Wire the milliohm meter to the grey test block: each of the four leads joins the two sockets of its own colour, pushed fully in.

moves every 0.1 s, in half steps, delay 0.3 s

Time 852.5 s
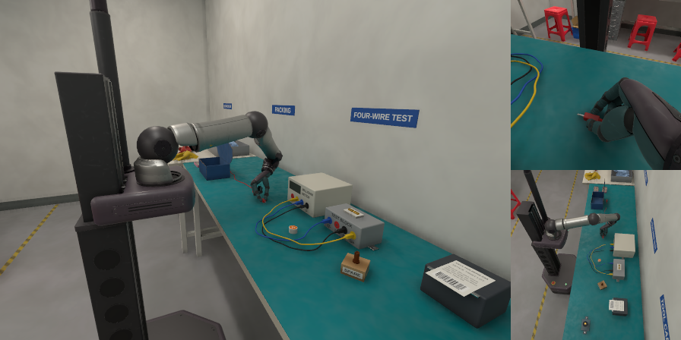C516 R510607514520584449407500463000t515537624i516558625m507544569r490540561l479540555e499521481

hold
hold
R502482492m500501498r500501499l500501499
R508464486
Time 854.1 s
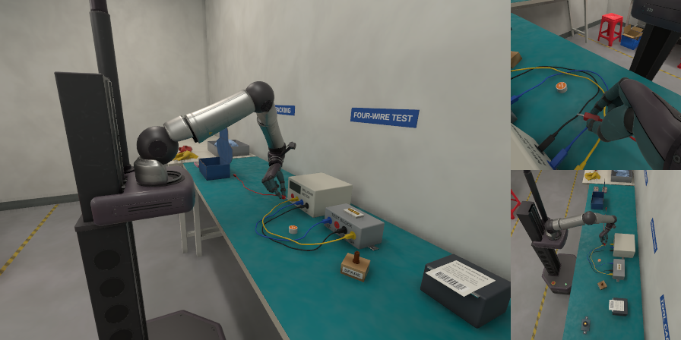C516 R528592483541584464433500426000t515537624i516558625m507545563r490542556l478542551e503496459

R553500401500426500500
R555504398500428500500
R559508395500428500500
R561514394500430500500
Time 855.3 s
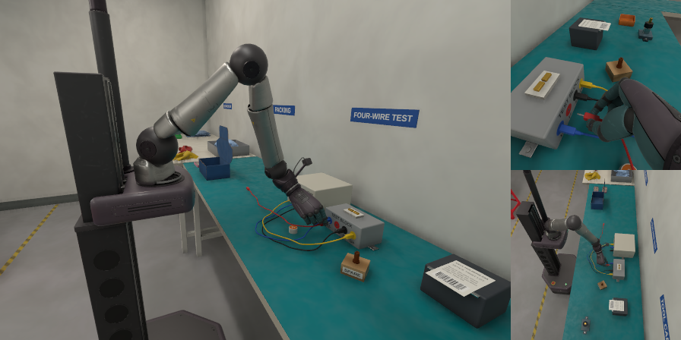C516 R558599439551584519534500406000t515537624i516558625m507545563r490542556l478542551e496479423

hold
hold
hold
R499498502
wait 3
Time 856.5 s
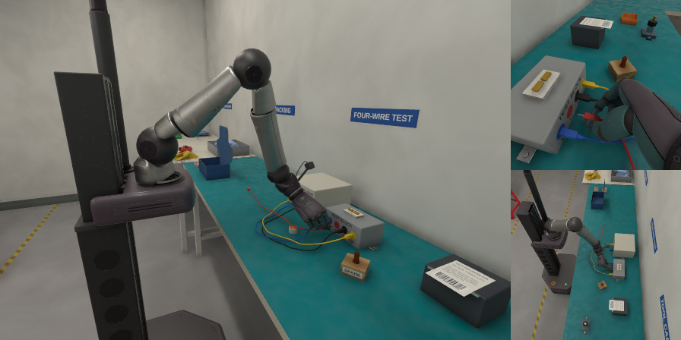C516 R560601438551584519535500406000t515537624i516558625m507545563r490542556l478542551e497481422

R511498506
R509498505500502500500
R506498506500504500500
R506498506500506500500
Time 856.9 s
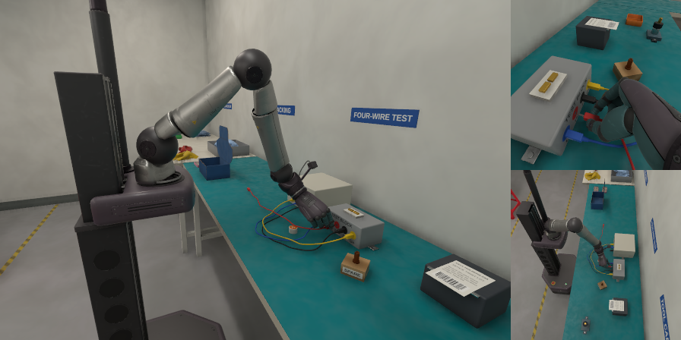C516 R562601439550584520537500407000t515537624i516558625m507545563r490542556l478542551e498481422

R506498506500506500500
R509498505500506500500
R509500505501506498500
hold
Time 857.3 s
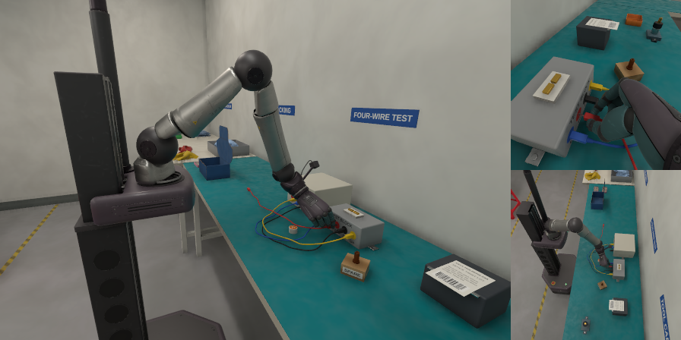C516 R564600440550584519535500407000t515537624i516558625m507545563r490542556l478542551e498482423

hold
hold
R502498505500500500500t505522491i504477490r500501500
Rt507534483i507467482m500500501l501499500
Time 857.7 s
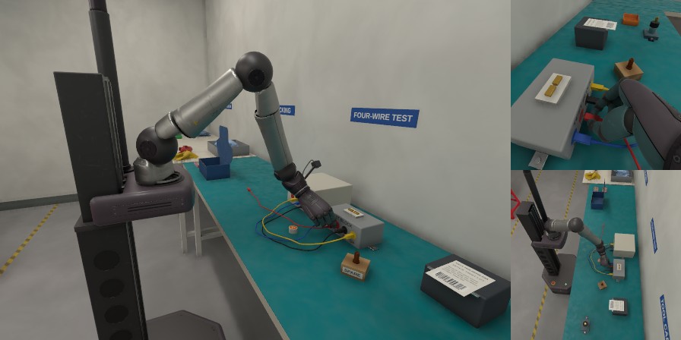C516 R565601440551584517532500405000t514537624i516558625m507545563r490542556l478542551e499483424

R504498509500502500500t507536481i508464479
R508498511i507463478
R509500514500502500500
R510500515501502498500t508535481m499500499
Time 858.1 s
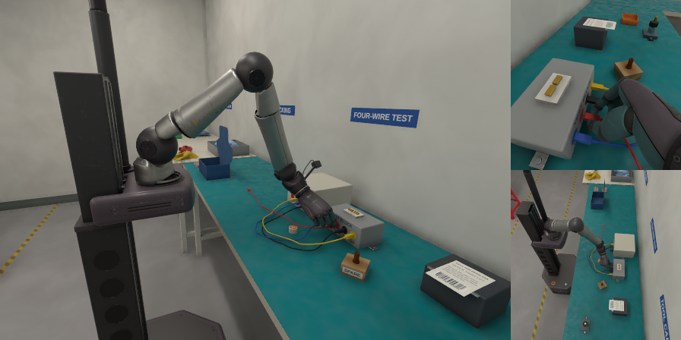C516 R565600441551584517532500405000t515538624i517558625m507545563r490543556l478542551e499483424

R512500516501502498500
R513498518501502498500
R516498520503502499500
R518500521503502499500
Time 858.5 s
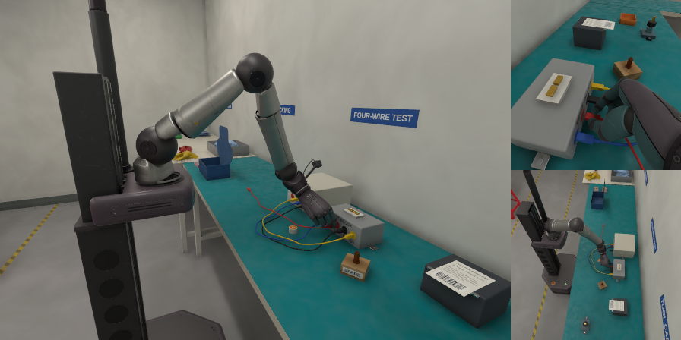C516 R565600441551585516530500404000t513539623i516558625m507545563r490543556l478541551e500483425

R518500521501502498500t508534481
R518500521501502498500
R516500520
Rt511530483
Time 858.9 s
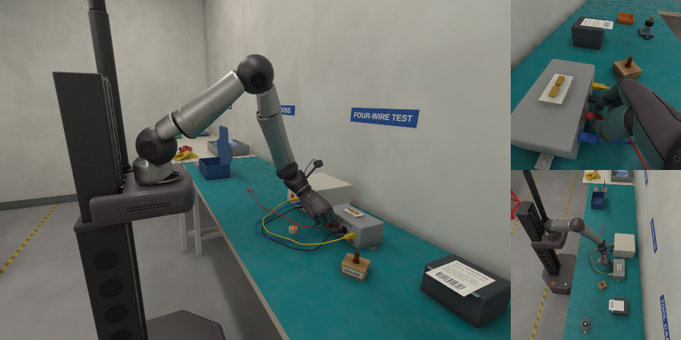C516 R566600442551585514527500404000t511541622i515561626m506545562r490543556l478541551e500484426

hold
hold
R504500514t506515494i504477492
R501500512t500499500i500499500
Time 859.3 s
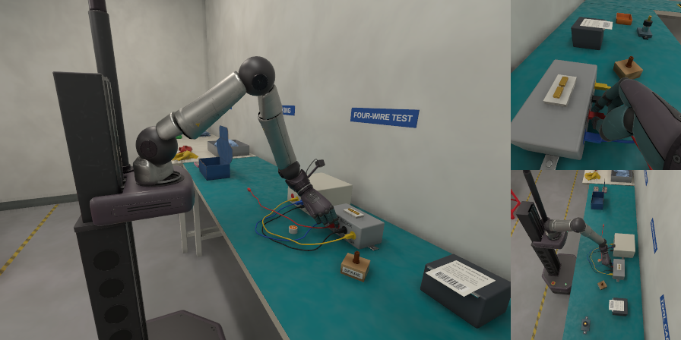C516 R567600443552584513525500403000t509544621i515563626m506545562r490543556l478541551e501485427

R497500510t500498500i500502500
R493500508t501495500i500503499
R490496501t501490502i500501499m500500502r500499502l500499501
R487488500t504490502i501498498m500499507r500497503l501497503
R478476502t505491503i501496499m500498508r500498506l500498505
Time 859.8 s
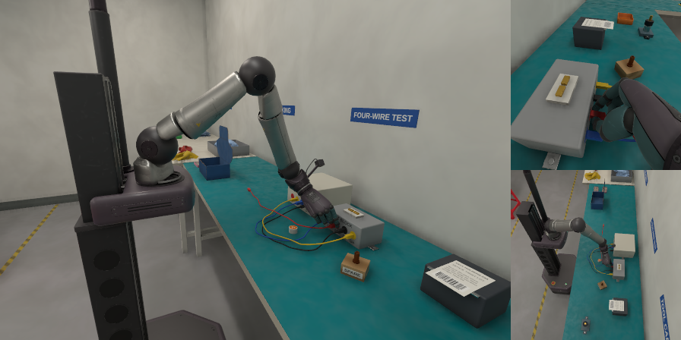C516 R568600444552584514526500403000t509543621i514568627m506545562r490543556l478541551e501485427

R467464510t505491503i501495499m500499504r500499504
R453458529500498500500t504491503i500495499m500500502r500500503
R439456549500494500500i500496500m500500502r500500502l500501503
R426460574500480500500t500499500m500499503r500500502
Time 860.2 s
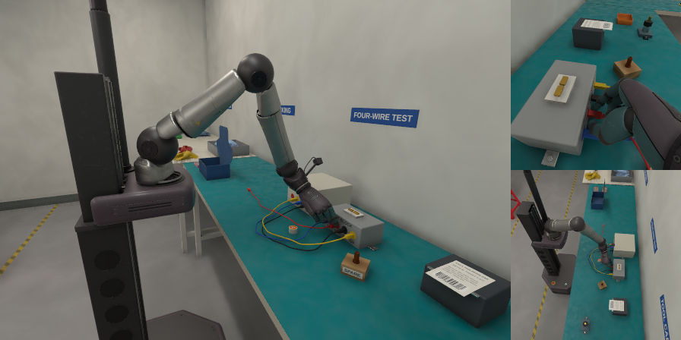C516 R565598444552584514526500403007t513534623i515568625m506543569r490540560l478539555e500483427

R416464589500466500500t499502499i499499500m500499503r500500502l501500502e466460520
R410472604501450498500m500500502r500500502l501500501e469466520
R410478608501442498500m500501502r500500502l501500501e472472519
R412486612501436498500r500500502l500500501e478478520
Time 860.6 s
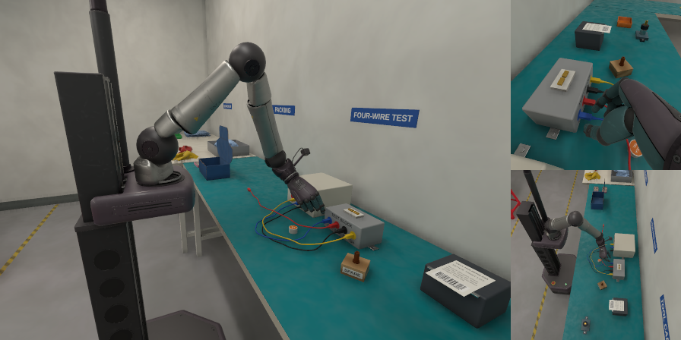C516 R555591454551584518532500405011t516528625i515564625m506542571r490540563l478540558e494476430

R416490614503432499500
R420492611504432497500m500501501l500499501
R422496610504432497500
R425498610504432497500
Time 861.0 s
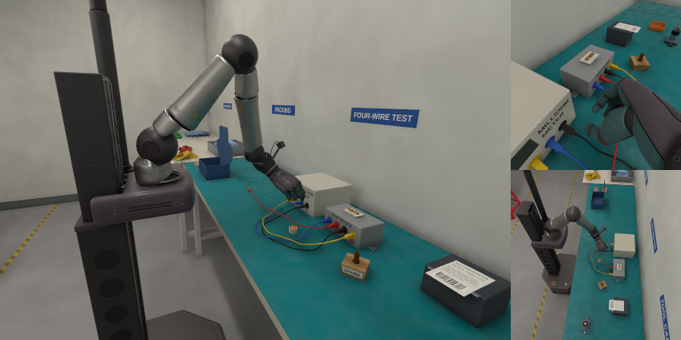C516 R540588473543584534562500422009t515530624i515565625m506543573r490540566l479540559e489471433

R427502611503430499500e510510507
R428504609503430499500
R427506611504430500500
R427510615504430500500
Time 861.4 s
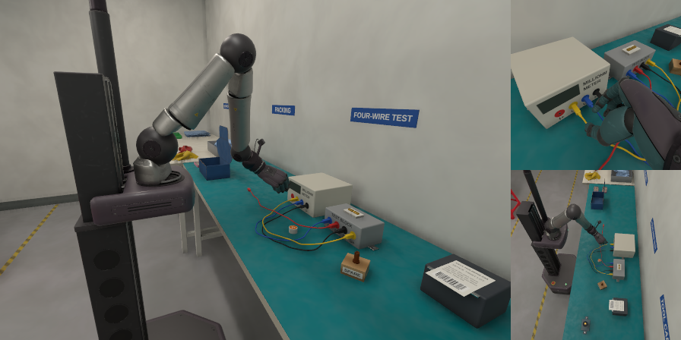C516 R526587493527582550588500452010t515530624i515565625m506543574r490540566l478539560e488469436

R427514619504432500500
R427518619504436500500
R429522619504440500500e536550538
R437528605502450501500e536554542
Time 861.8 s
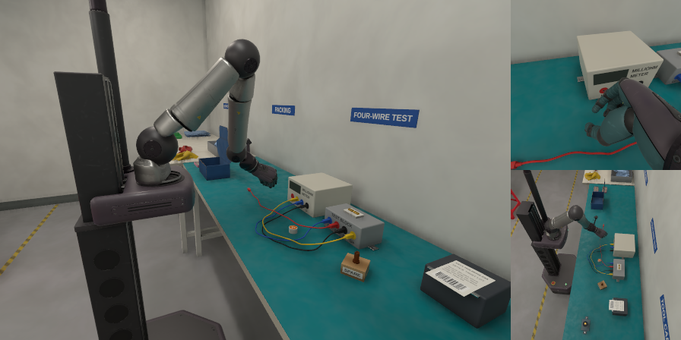C516 R513589513505582558600500492010t515530624i515565625m506543574r490540566l478539560e491472438

R446532591502460501500e534554543
R460534569502474501500
R473534547
R485524524
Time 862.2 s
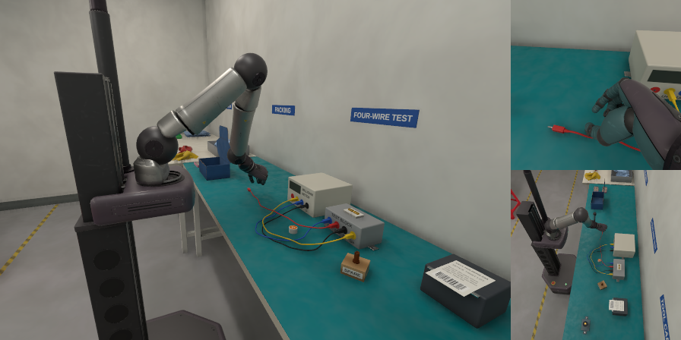C516 R501593533485581557597500525010t515530624i515565625m506543574r490540566l478539560e496480445

R493512510
hold
hold
hold
